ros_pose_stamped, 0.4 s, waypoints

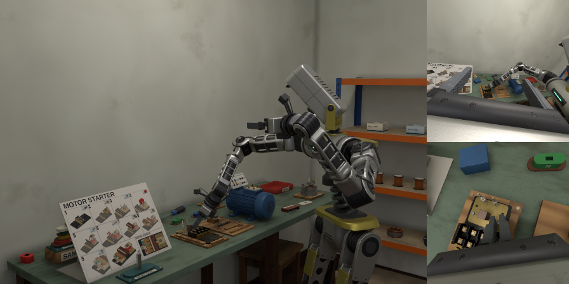R 542 -321 41, 48 -28 -83, -51 -86 0, 8. L 463 238 559, 16 -99 -7, -99 -16 3, 110. Base. Camera 1119 1603 717, -32 -94 -14, -94 33 0
right_pose: {position: {x: 0.5416, y: -0.3211, z: 0.0406}, orientation: {x: 0.924, y: -0.250, z: 0.278, w: 0.076}}
right_gripper: {position: 0.0080}
left_pose: {position: {x: 0.4632, y: 0.2376, z: 0.5587}, orientation: {x: 0.564, y: -0.465, z: 0.511, w: 0.452}}
left_gripper: {position: 0.1100}
base: {forward: 0.0000, left: 0.0000, turn_left: 0.000}

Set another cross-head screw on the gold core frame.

right_pose: {position: {x: 0.5416, y: -0.3211, z: 0.0366}, orientation: {x: 0.925, y: -0.247, z: 0.277, w: 0.078}}
right_gripper: {position: 0.0230}
left_pose: {position: {x: 0.4640, y: 0.2373, z: 0.5584}, orientation: {x: 0.564, y: -0.465, z: 0.511, w: 0.452}}
base: {forward: 0.0000, left: 0.0000, turn_left: -0.001}
